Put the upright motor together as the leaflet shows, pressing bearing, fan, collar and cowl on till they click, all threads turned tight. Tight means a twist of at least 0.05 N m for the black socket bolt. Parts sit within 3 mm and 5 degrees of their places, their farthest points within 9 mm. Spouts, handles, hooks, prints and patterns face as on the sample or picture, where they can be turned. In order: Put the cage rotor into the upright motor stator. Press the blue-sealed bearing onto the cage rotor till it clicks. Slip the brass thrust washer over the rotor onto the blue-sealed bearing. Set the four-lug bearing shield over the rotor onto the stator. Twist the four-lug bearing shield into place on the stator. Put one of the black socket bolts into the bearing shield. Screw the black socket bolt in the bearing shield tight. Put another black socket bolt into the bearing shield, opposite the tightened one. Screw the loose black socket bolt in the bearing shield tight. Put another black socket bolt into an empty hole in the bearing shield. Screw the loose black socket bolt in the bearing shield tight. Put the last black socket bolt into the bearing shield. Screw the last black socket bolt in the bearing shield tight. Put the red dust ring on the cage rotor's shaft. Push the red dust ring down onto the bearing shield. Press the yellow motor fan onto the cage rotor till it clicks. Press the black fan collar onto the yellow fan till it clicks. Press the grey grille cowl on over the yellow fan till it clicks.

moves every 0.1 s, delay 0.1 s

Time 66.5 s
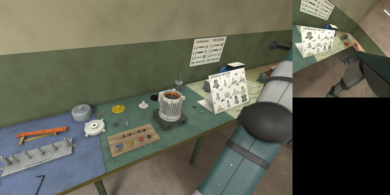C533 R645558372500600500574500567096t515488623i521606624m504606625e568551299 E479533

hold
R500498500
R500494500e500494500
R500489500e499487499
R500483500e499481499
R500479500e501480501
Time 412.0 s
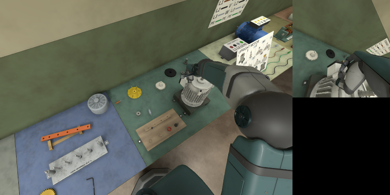C558 R563647374505600500504500600000t515535606i519555608m507544566e555550270 E558558

R504501500500506505500t506519488i503484489m500501499
R504501500500506505500
R503501500500506504500t506520487i503483488
R501501500501506504500
R501501500501506504500t504521486i504483487m500500499
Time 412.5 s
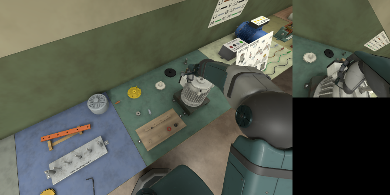C558 R563647374497600500515500599000t518535606i519555608m507545565e556550270 E558558

R501501500501507505500
R502501500501507505500t504522486i504482487m500500499
R502501500501506504500
R501501500501506504500t504523484i504482486m500500499
R501501500501506504500
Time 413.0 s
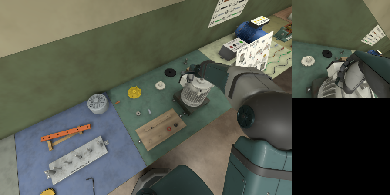C558 R563647374489599503526500597000t517536606i519555608m507545564e556550269 E558558

R501501500501506504500
R501501500501506504500
R500501500501506504500
R500501500502506504500t505523484i504481485
R500502500502506504500
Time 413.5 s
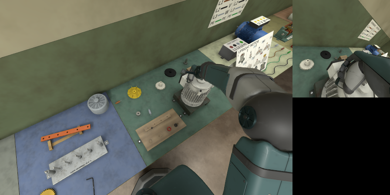C558 R563647374482598507536500593000t517536606i519555608m507545563e556549269 E558558

R500502500501506504500
R500502500501506504500
R500502500502506504500
R500502500502506504500
R501502500502506504500
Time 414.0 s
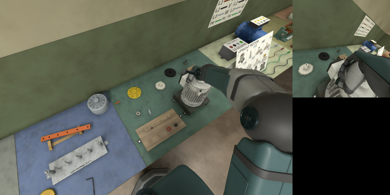C558 R563647374476596513546500589000t517536606i519555608m507545563e556548268 E558558

R501502500502505504500
hold
R500502500
hold
hold
R500500500
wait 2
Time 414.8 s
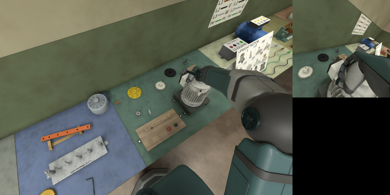C558 R563647374472595516551500586000t516536607i519555608m507545563e556548267 E558558

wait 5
Rt505520487i503484489
Rt502508496i501493496
Rt500499500i500501500
Rt500497500i500503500
Rt500495501i500505500
Rt500496500
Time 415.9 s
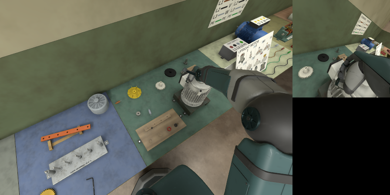C558 R563647374472595516551500586001t516534606i519557608m507545563e556548267 E558558

Rt500498500i499503500m500500502
Rm500499504
Rt501501500m500499507
Rm500499507
Rm500500506
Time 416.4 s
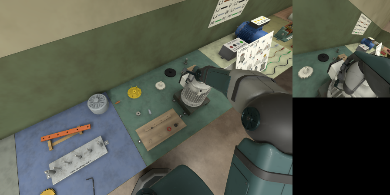C558 R563647374472595516551500586005t517532607i518561608m507544569e556548267 E558558

Rm500500502
Rm500500502
R500499500i500501500
R500492499
R498486497
R489487488500496498500
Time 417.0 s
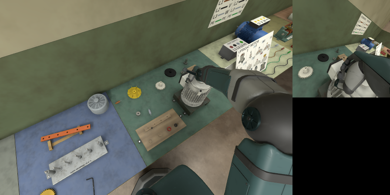C558 R563646374472595516551500586005t517532607i518562608m507543574e556547267 E558558

R479494478499492496500
R472504471498489495500
R469514468498487494500
R469521468498486493500
R469523468498486493500
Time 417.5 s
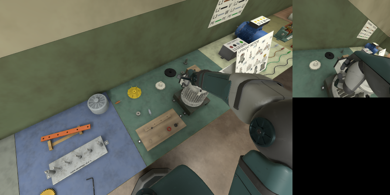C558 R552645362478597511537498593005t517532607i518562608m507543574e552541260 E558558

R468524468498486494500
R468524469498485494500
R468524469498485493500
R469525469498485493500
R469525468499484494500
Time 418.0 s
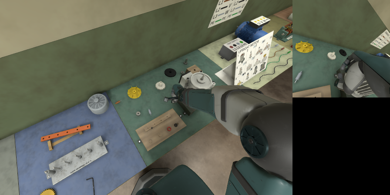C558 R537658345488599503510498599005t517532607i518562608m507543574e546540258 E558558

R468525468499484494500
R469526469499485494500
R470527469499486495500
R470528470500488497500
R471530470500491499500
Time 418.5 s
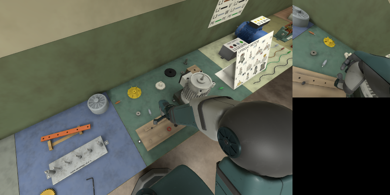C558 R522672328499600500482500598005t517532607i518562608m507543574e539542260 E558558

R476530475500493500500
R481529480500495501500
R487523487500497501500
R493517493
R497509498500499500500
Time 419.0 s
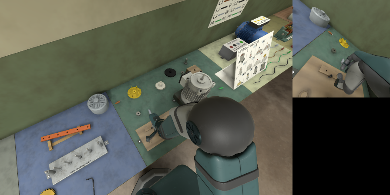C558 R511687317500600500470500595005t517532607i518562608m507543574e531550267 E558558

R499503499
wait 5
R500500500
hold
hold
R500506500
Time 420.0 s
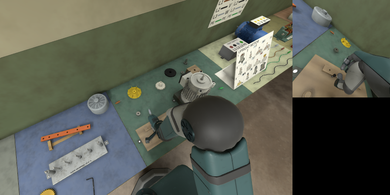C558 R510690316500600500469500595005t517532607i518562608m507543574e529552269 E558558

R500511499
R500514499
R500514500
R500514500
R500512500
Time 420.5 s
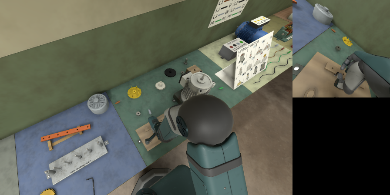C558 R510695316500600500469500595005t517532607i518562608m507543574e528556272 E558558

R500507499
R500502500
hold
hold
hold
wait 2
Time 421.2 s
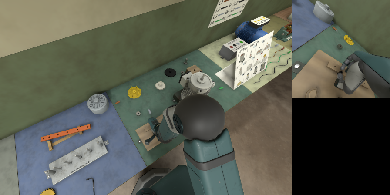C558 R510698316500600500469500595005t517532607i518562608m507543574e528559274 E558558

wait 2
Rt500505500i500495500
hold
Ri500495500
Rt500497500
Rt501499499i501498499
Rt501502497i501496497m500500497
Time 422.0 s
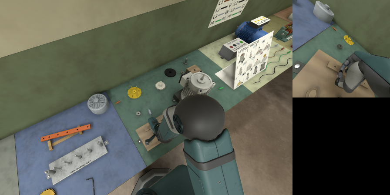C558 R510698316500600500469500595000t517535607i518557608m507543574e528559274 E558558

Rt501506497i501496497
Rm500500497
Rt501506498i501495498m500500497
Rt500503499i500497499m500500497
Rt500504498i500496499m500500497
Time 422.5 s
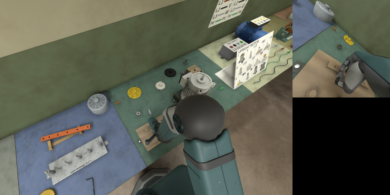C558 R510698316500600500469500595000t518537605i519555606m507543570e528559274 E558558

Rm500500497
Rt501505498i501495499m500500497
R500499500i501495498m500500497
R500497500
R500494500t501507497i501495497m500501498
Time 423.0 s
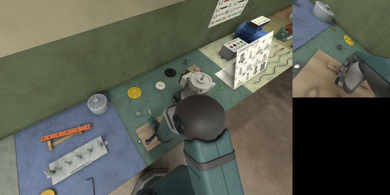C558 R510698316500600500469500595000t518537606i519554607m507544565e528559274 E558558

R501492500
R501489500
R502485500
R506478502500502500500
R512472504500503500500
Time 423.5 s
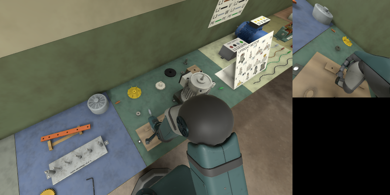C558 R510693316500600500469500595000t518537606i519554608m507545563e529555271 E558558

R518467506499505500500
R525463508499507500500
R530461510500508500500
R534461511500508500500
R536462512500509500500
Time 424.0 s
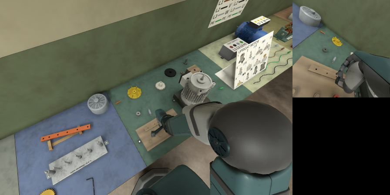C558 R521675320500600500479500598000t518537606i519555608m507545563e538541259 E558558

R538462513500509500500
R539463514500509499500
R539464514500509499500
R539464514500509500500
R540464514500509500500
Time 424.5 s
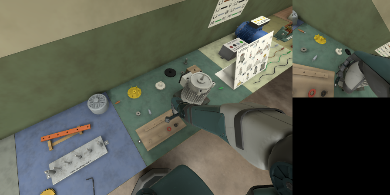C558 R540655327500600500496500600000t518537606i519555608m507545563e547532245 E558558

R541466515500509500500
R542467516500509500500
R542470518500508500500
R543472520500508499500
R544476523500508500500
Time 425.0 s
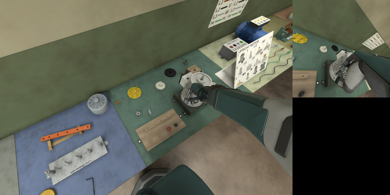C558 R560637335500600500513500599000t518537606i519555608m507545563e552529238 E558558

R544482526500508500500
R544488529500507500500
R542493533500506499500
R536499535501504499500
R526506536501503500500
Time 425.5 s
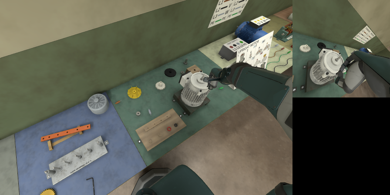C558 R582628350500600499526501597000t518537606i519555608m507545563e559534247 E558558

R515513531
R506517524
R500517514501499499500
R499515506
R499510502
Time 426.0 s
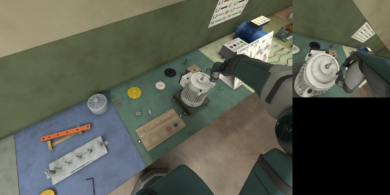C558 R590635364500600500528501596000t518537606i519555608m507545563e564543260 E558558

hold
R500501500500500500500
R500500499
hold
hold
hold
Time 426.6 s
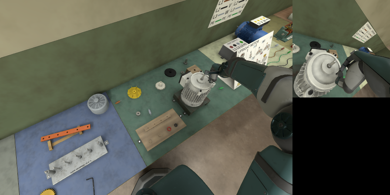C558 R590637365500600500528500596000t518537606i519555608m507545563e564544261 E558558

hold
Rt501505497i501494497
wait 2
R507501500500501500500
R513502500500502500500
R516502500500503500500
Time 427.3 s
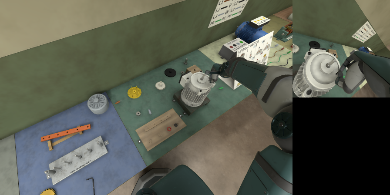C558 R592638365500600500529500596000t518537606i519554607m507545563e564544261 E558558

R516502499
R516503499500502500500
R515505499500503500500
R510509500
R505511500
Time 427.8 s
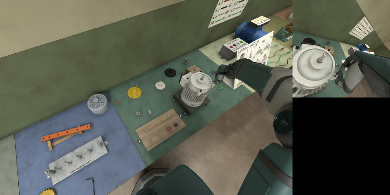C558 R599640365500600500533500594000t518537606i519554607m507545563e567546262 E558558

R502507500
hold
R500500499
hold
hold
hold
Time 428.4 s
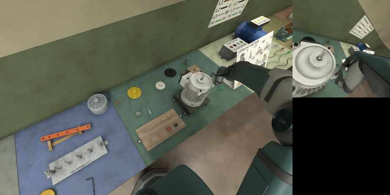C558 R600642365500600500533500594000t518537606i519554607m507545563e568547264 E558558

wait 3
R500501500
R501502501
R501503501
R502503501
R502502501
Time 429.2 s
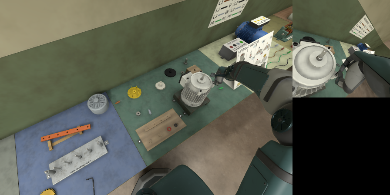C558 R600643365500600500533500594000t518537606i519554607m507545563e568547264 E558558

R501502501
R500502500
R500502500
hold
hold
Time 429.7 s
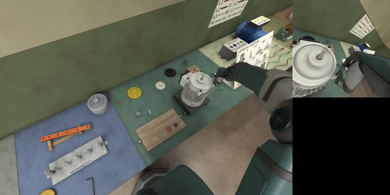C558 R601645365500600500533500594000t518537606i519554607m507545563e569548265 E558558

R500500500
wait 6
R500502499
R500504499
R500505499
R499504499
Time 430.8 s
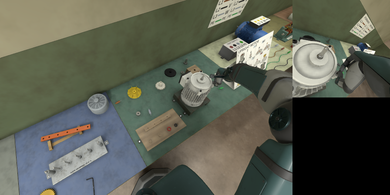C558 R600646365500600500533500594000t518537606i519554607m507545563e569549265 E558558

R499503499
hold
hold
hold
Rt500503499i500497499
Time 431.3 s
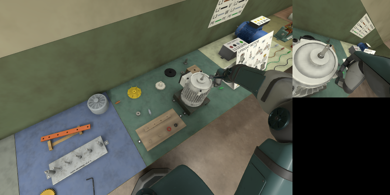C558 R600647365500600500533500594000t518537606i519554608m507545563e569549265 E558558

Rt500499500i500499500
Rt500498500i500502500
Rt500495501i500504500
Rt500496500i500504500
Rt500498500
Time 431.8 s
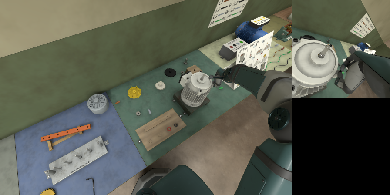C558 R600647365500600500533500594002t518534606i519557608m507545563e569549265 E558558

Ri499503500m500499503
Rm500500506
Rm500500506
Rm499500506
Rm499499505
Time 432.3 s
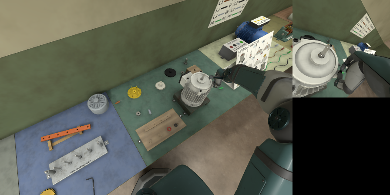C558 R600647365500600500533500594004t518533606i518561608m507544569e569549265 E558558

hold
R502499499m500500502
R504498497500501500500m500501502
R504498496
hold
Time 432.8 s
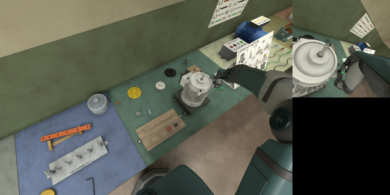C558 R601646364500600500534500594004t518533606i518561608m506543574e569549265 E558558

R501500500
hold
hold
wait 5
R502500504
R503500508
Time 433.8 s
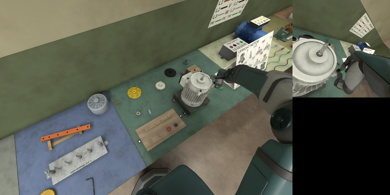C558 R602646364500600500534500594004t518533606i518561608m506544574e569548265 E558558

R500500507
R495499505501499500500
R491500505
R490500504500498500500
R492500495t502503498
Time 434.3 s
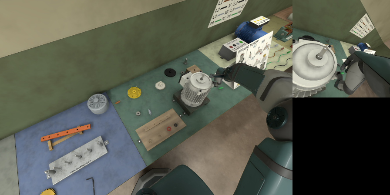C558 R600646367500600500533500594006t516531608i518561608m506544574e569550267 E558558

R494500486
R499499486500501500500t501502499
R505499492t500499500
R509501495500502500500
R510501496i501495498
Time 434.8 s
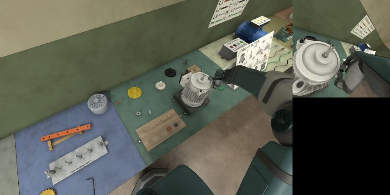C558 R599646363500600500533500594006t518534606i517565609m506544574e568547263 E558558

R509501505i501495498
R507501514i501495498
R501500514i500499500
R495500507500499500500
R492499504t501502500i499501501
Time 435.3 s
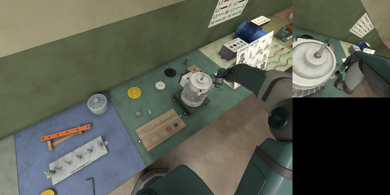C558 R602647366500600500534500594006t516531607i519560607m506544574e569550266 E558558

R491500504500499500500t503502499
R491500495500499500500t503503499i500501500
R493500486
R499499486t501502499
R505499492500501500500
